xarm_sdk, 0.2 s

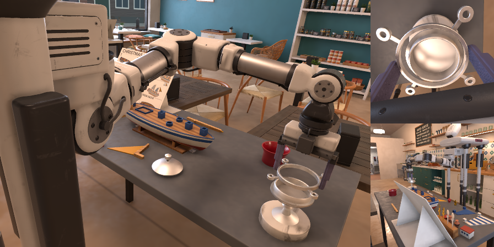R 647 -290 149, 1 1 -100, -2 -100 -1, 100. Base. Camera 22 -380 502, 75 53 -40, 61 -79 8
arm.set_servo_cartesian([646.7, -289.8, 149.0, -179.4, -0.4, -1.0])
arm.set_gripper_position(775)
base.move(0.0, 0.0, 0.0)

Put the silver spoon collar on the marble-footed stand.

arm.set_servo_cartesian([634.6, -288.9, 146.0, -179.6, 0.0, -1.0])
arm.set_gripper_position(700)
